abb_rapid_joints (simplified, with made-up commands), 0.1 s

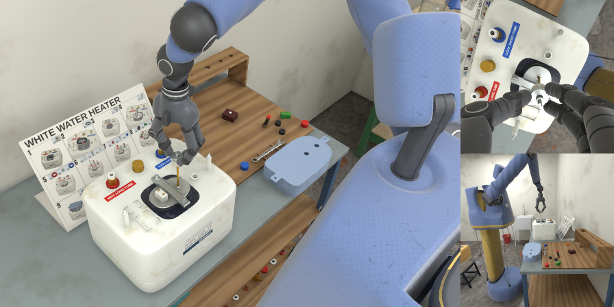R joints 128 16 -108 123 -63 27 -5, 550 64 344, 0 2 -100, -92 -40 -1, 18, tips 0 -20 176, 15 20 177, -15 21 178. Torso joints 704. Base. Camera -84 528 1113, 50 -52 -70, -67 -74 7
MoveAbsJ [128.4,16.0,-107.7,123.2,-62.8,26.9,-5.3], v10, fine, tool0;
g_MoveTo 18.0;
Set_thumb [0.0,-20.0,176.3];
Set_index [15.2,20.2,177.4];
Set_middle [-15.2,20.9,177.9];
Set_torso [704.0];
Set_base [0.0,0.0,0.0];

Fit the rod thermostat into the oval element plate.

MoveAbsJ [128.2,16.0,-107.8,123.3,-62.7,26.6,-5.3], v10, fine, tool0;
g_MoveTo 2.7;
Set_thumb [0.0,-3.7,170.0];
Set_index [15.2,8.0,173.3];
Set_middle [-15.2,7.7,173.7];
